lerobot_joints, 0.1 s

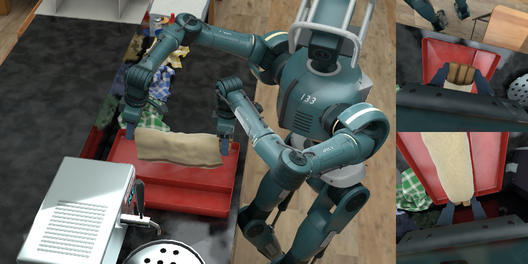R joints 114 24 -107 69 102 -89 79, 584 -177 164, 15 -11 -98, 61 79 0, 38. L joints 103 16 -81 106 106 -99 55, 354 -1 158, 0 1 -100, 61 79 1, 58. Torso joints 418. Base. Camera 1032 1084 1359, -35 -65 -67, -89 46 1
{"right_j1.pos": 113.6, "right_j2.pos": 24.5, "right_j3.pos": -107.2, "right_j4.pos": 69.1, "right_j5.pos": 102.2, "right_j6.pos": -89.3, "right_j7.pos": 79.1, "right_grip.pos": 35, "left_j1.pos": 103.1, "left_j2.pos": 15.7, "left_j3.pos": -80.5, "left_j4.pos": 105.6, "left_j5.pos": 105.6, "left_j6.pos": -99.4, "left_j7.pos": 54.6, "left_grip.pos": 53, "t1.pos": 417.8, "forward.pos": 0.0, "left.pos": 0.0, "turn_left.pos": 0.0}

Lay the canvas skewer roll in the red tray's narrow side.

{"right_j1.pos": 113.7, "right_j2.pos": 24.8, "right_j3.pos": -107.1, "right_j4.pos": 69.5, "right_j5.pos": 102.3, "right_j6.pos": -89.1, "right_j7.pos": 79.3, "right_grip.pos": 27, "left_j1.pos": 103.1, "left_j2.pos": 15.8, "left_j3.pos": -80.4, "left_j4.pos": 105.8, "left_j5.pos": 105.6, "left_j6.pos": -99.3, "left_j7.pos": 54.6, "left_grip.pos": 42, "t1.pos": 417.9, "forward.pos": 3.0, "left.pos": 0.5, "turn_left.pos": 1.2}
